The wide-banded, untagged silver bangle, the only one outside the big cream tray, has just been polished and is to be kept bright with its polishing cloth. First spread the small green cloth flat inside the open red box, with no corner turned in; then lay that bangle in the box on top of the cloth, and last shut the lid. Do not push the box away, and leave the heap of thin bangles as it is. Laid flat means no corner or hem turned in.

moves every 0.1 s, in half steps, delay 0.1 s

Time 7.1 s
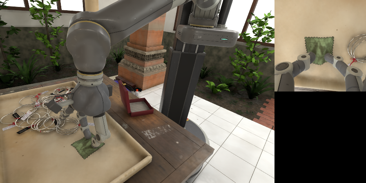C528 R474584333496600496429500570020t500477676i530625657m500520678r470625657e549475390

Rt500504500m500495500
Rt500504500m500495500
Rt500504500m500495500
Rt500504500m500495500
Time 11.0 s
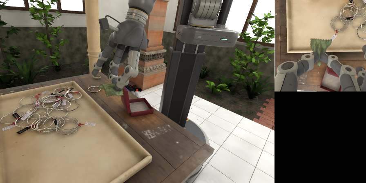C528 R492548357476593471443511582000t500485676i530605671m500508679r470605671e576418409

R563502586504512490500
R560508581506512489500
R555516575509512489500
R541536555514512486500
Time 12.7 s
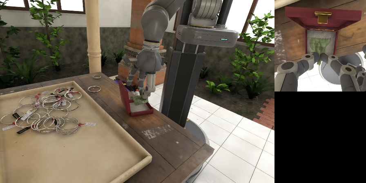C528 R514573386494600495465502594000t500485676i530605671m500508679r470605671e579427401

R493528496501504501500
R494528497
R497526500
R500526500
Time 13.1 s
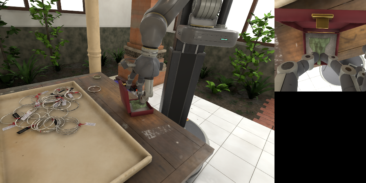C528 R512578385494600496468501595000t500485676i530605671m500508679r470605671e577432398

R501520499
R500514500
R499510501
R500508500
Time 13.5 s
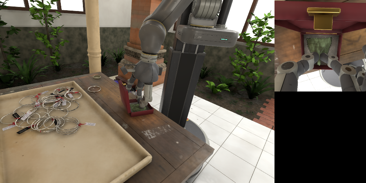C528 R512583385494600496468501595000t500485676i530605671m500508679r470605671e575435396

hold
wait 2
Rt500505498i500502499m500493497r500502499
R500502500t500497499i500509495m500503499r500509495
Rt500489499i500513491m500514499r500513491
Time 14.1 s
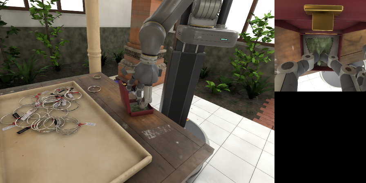C528 R512584385494600496468502595000t500485676i530605670m500508679r470605670e574435396

Rt500486500i500514490m500518500r500514490
Ri500512491r500512491
hold
Rm500504500
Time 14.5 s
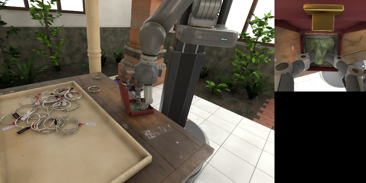C528 R512584385494600496468502595026t500474676i530622659m500523678r470622659e574435396

Rt500499500m500503500
hold
hold
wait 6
R500486500
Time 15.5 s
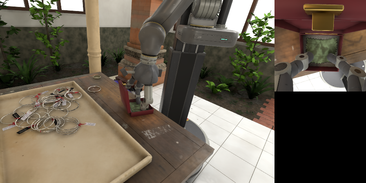C528 R512584385494600496468502595032t500471676i530625657m500527678r470625657e574435396

R500472500m500500501
R501466501m500499500
R500468500
R499480499
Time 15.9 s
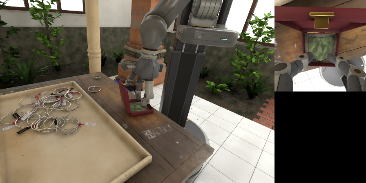C528 R512579386494600496468502595033t500471676i530625657m500527679r470625657e576432397

hold
hold
hold
R480468517490508507500t500496500m500504500
R458438532481514515500t500488500m500512500
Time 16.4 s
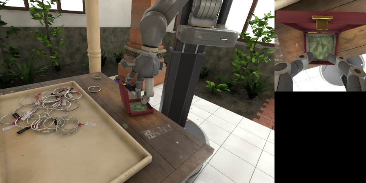C528 R512576386493600495469502595032t500471676i530625657m500527678r470625657e577431398

R450426540478514518500t500484500m500515500
R450430537480514519500m500512500
R447438537480516519500
R441446543481516518500
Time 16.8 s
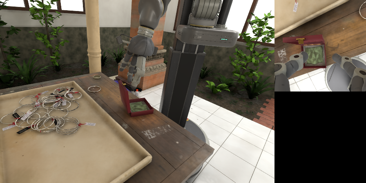C528 R500560393478596481479514597061t500457676i530625657m500541678r470625657e572415413

R431462549488518511500
R424480548497518506500
R417494549501518501500
R414502555504520499500
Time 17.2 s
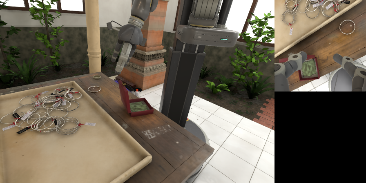C528 R486553403468592477489520597064t500455676i530625657m500543678r470625657e565409423

R420516552509520495500
R428532544509520492500
R437550535512520489500
R446564533514522489500
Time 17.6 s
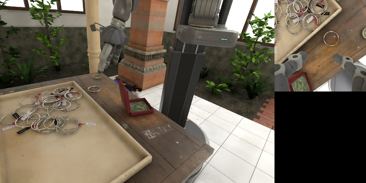C528 R467558415471595488507514599064t500455676i530625657m500543678r470625657e556419416

R453568526514522489500
R458566523513520490500
R468558519510514493500
R481546512504506496500
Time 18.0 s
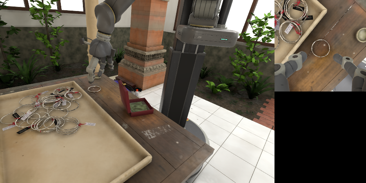C528 R457572421478598501522504598064t500455676i530625657m500543678r470625657e547440404

R491524505
hold
hold
hold
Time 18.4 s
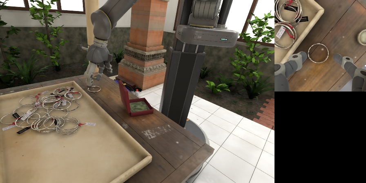C528 R455578423480598504525501597064t500455676i530625657m500543678r470625657e543447403

hold
hold
R499514499501500501500
R497526497
R499528496
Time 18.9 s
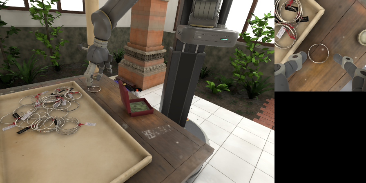C528 R455579422479598504525501597064t500455676i530625657m500543678r470625657e543448402

R499522499
R500518500
R500512497
R501506499
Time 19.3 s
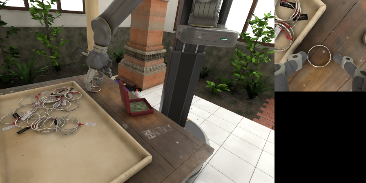C528 R454585422479598504525501597064t500455676i530625657m500543678r470625657e541452402

R500502500
hold
R500500500501500499500
hold
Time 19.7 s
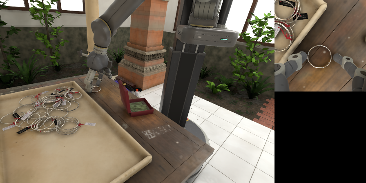C528 R454585422479598504524501597064t500455676i530625657m500543678r470625657e541452402

hold
Rt500504500m500496500
Rt500505500m500495500
Rt500505500m500495500
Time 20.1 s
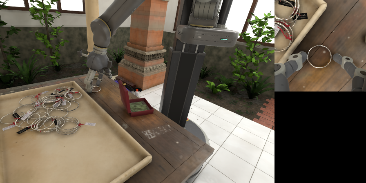C528 R454585422480598505525500597063t500455676i530625657m500542678r470625657e541453401

Rt500506500m500495500
Rt500506500m500495500
Rt500501500m500499500
Rt500503499i500499501m500495499r500499501
Rt500504499i500495505m500492498r500495505
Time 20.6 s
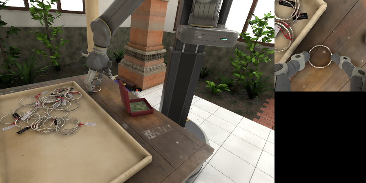C528 R454585422480598505524500597052t500461676i530625657m500537678r470625657e541452401

Ri500491507r500491507
Rt500505499i500492507m500493499r500492507
Rt500505499i500492506m500494499r500492506
Rt500505499i500492506r500492506
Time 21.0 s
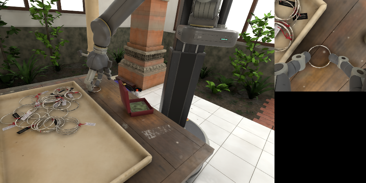C528 R454585422480598505524500597043t500465675i530616664m500531677r470616664e541452401

hold
R500500500i500495503r500495503
R500494500
R500486500i500497502r500497502
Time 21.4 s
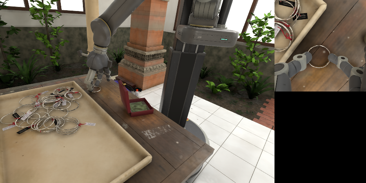C528 R454585422480598505524500597039t500467675i530608670m500530677r470608670e541452402

R500478500i500496502r500496502
R500472500
R500468500
R500468500i500497501r500497501
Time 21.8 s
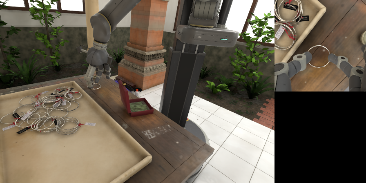C528 R454580422480598505524500597039t500467675i530604672m500530677r470604672e542450402

R500480500i500497502r500496502
hold
hold
R504458499493498507500i500499500
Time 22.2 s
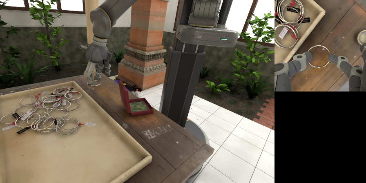C528 R454576422480598505524500597039t500467675i530601674m500530677r470600674e544447402

R509416497486496514500i500500499
R513402499483496514500
R514410495483496514500i500500499
R521422488484496512500e543420545
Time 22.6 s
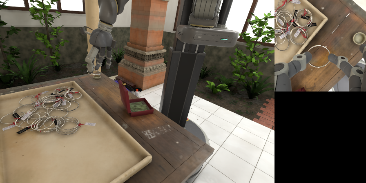C528 R456562421472596496522511597039t500467675i530600673m500530677r470600674e549431409

R536436480487496510500i500500501e546432539
R555458464489498505500e549446531
R570480452490498498500
R582494447492498497500
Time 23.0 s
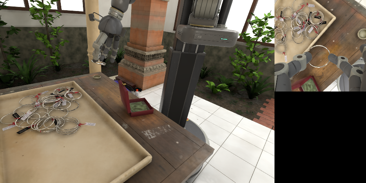C528 R466547414465592484518524595039t500467675i530601674m500530677r470600674e559415418

R586498443492498497500
R588500441496498496500
R589500440499498493500
R589500440499498493500
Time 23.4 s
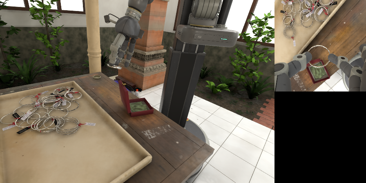C528 R485547402468592479517528595039t500467675i530600674m500530677r470599674e571409421

R586502443500500492500
R578512448503500492500
R566526453504500493500
R543548467513502493500
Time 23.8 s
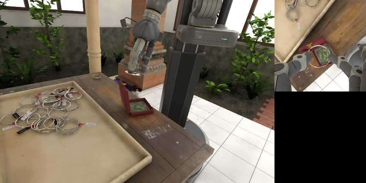C528 R504548389473594480518526595039t500467675i530600674m500529677r470599674e585408418

R525566479523504492500
R513580485528506492500
R506582492527506494500
R501570499518504496500
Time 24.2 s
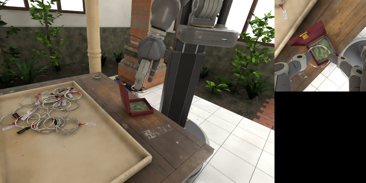C528 R509564385478598498523507597039t500467675i530600674m500529677r470599674e594424401

R500554500509502497500
R501530499
hold
hold
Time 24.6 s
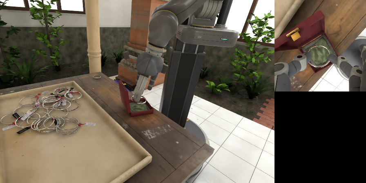C528 R509574385480598505525501597039t500467675i530600674m500529677r470599674e594438393

hold
hold
hold
R500512503
R501524504
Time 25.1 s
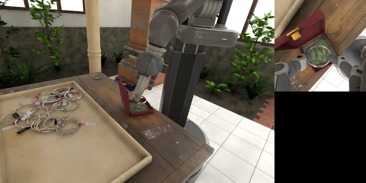C528 R509574385480598504525501597039t500467675i530600674m500529677r470599674e594437393

R501530504
R500526503
R500522500
R500518500500498500500
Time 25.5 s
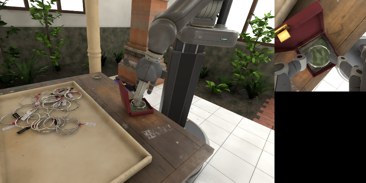C528 R510580386480598504525501597039t500467675i530600674m500529677r470599674e592440391

R500512500
R500508500
hold
hold
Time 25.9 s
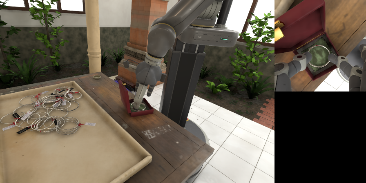C528 R510583386480598504524501597039t500467675i530600674m500529677r470599674e590442390

hold
Ri500500499r500501499
R500500500t500500501i500506496m500499500r500507496
Rt500497501i500516490m500503501r500516490
Rt500496501i500516490m500506501r500516490
Rt500496500i500515489r500515489
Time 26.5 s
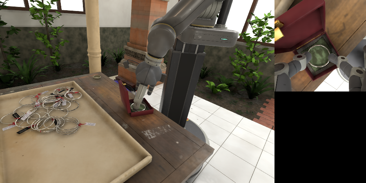C528 R510583386480598504524501597041t500466676i530610668m500531677r470610668e590442390

Rt500497500i500512491r500511491
Rr500508494
hold
hold
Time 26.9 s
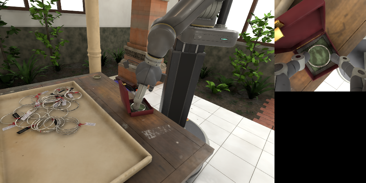C528 R510583386480598504524501597049t500463676i530625657m500535678r470625657e590442390

R500490500
R500480500
R500472500
R500468500
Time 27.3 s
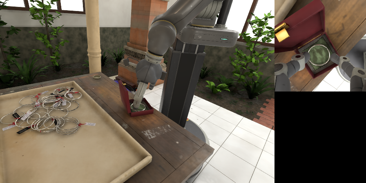C528 R510580386480598504524501597049t500463676i530625657m500535678r470625657e591441391

R500462500
R501460501
R501476501
hold
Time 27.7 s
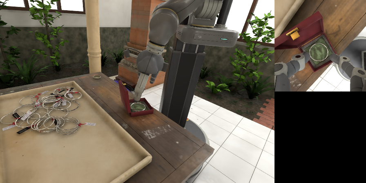C528 R510572386479598504524501597049t500462676i530625657m500535678r470625657e594436393

hold
hold
R497484500500486506500t500504500m500496500
R494468500498472510500t500512500m500489500
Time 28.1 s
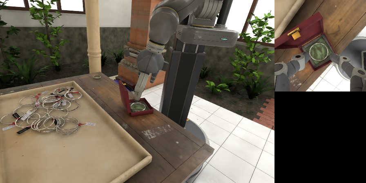C528 R510571386479598504522501597049t500463676i530625657m500535678r470625657e595436394

R494462500498466510500t500512500m500489500
R494462500498466510500t500512500m500489500
R494464497497466508500t500502500m500497500
R494464497497466508500t500508497i500497503m500487496r500497502
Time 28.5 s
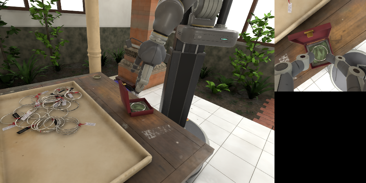C528 R508563385471596496496503600024t500475676i530625657m500523678r470625657e594425401

R493464498498468510500t500505500i500499500m500496500r500500499
R489466497498468510500t500504501m500497501r500501499
R476472492497468508500t500502501i500502498
R459478489497470508500t500505498i500499501m500491497r500498502
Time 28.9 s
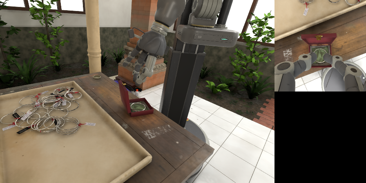C528 R506555384467593486470503595014t500480676i530623658m500517678r470625657e587413412

R441486482497472508500t500501500i500501500m500499500r500500501e428486535
R434494477498474507500m500502501e424498525
R434508477498480504500r500501499e419508519
R438520482497488503500e421518512
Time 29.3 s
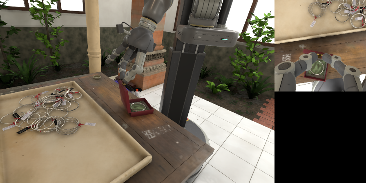C528 R493553380465591478451502587011t500481675i530625657m500516678r470624657e571410420

R456532486
R480542491499498501500r500503497
R503538500
R518524507
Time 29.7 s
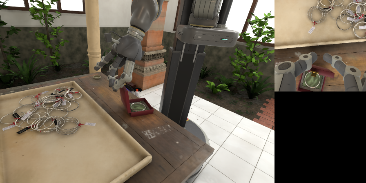C528 R485561377465590476447502585013t500481676i530625657m500517678r470622659e556414422

R532506511
R542496512
R548494515
R551496518
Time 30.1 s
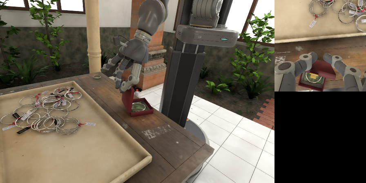C528 R493562380464590476447502585013t500481676i530625657m500517678r470622659e546413432

R552502520
R553506518
R551514518
R548522518
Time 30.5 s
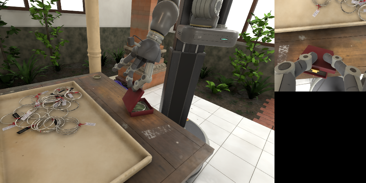C528 R504563384464590475447502585013t500481676i530625657m500517678r470622659e546410437

R543528517
R538528514
R531528509
R525528506
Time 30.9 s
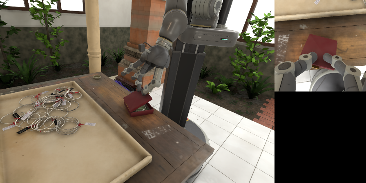C528 R513569388465590476447502585013t500481676i530625657m500517678r470622659e541413438

R518526507
R514522506
R510518504
R506514503
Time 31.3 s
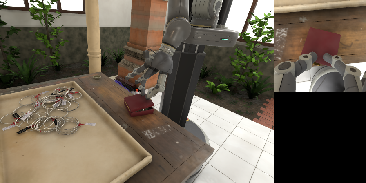C528 R517574389465590476447502585013t500481676i530625657m500517678r470622659e537417436

R504512502
R503510500e486512503
R501508501e486510503
R501508501
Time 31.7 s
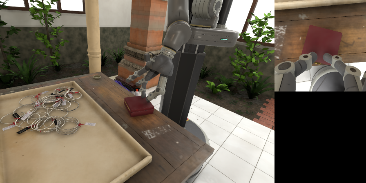C528 R518577389465590476447502585013t500481676i530625657m500517678r470622659e534420435

hold
hold
hold
R500490500t500491500m500509500
R501474501t500480500m500520500
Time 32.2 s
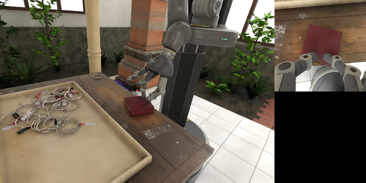C528 R518577389465590475447502585013t500481676i530625657m500517678r470622659e533421435

R504458504
R504446507t500489500m500510500
R507440510
R511438512
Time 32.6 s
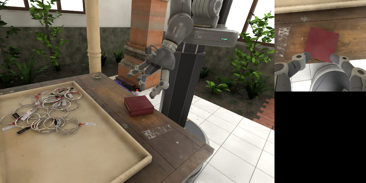C528 R519570390465590476447502585046t500465676i530625657m500534678r470622659e541412439

R514442514501500499500
R514448517
R515454519503500497500
R515460519
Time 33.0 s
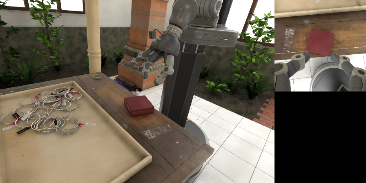C528 R522556393465591476447503585049t500463676i530625657m500535678r470622659e555401445

R511476512
R503494503501500499500
hold
hold
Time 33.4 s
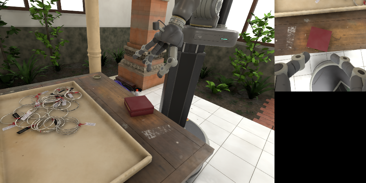C528 R524550396466591477447502585049t500463676i530625657m500535678r470622659e564397449

hold
hold
hold
hold
